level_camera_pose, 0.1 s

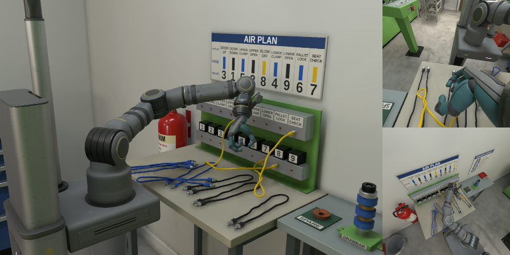R 178 404 1127, 46 81 -37, -88 36 -31, 13, tips 14 21 91, 14 58 91, 5 37 62. Base. Camera 1426, 0 28 96, 100 0 0
R544601532546581463412536469013t500500500i500500500m500500500 B500500500

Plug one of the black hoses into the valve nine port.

R545606522524586455404527500014i499500500m500500501
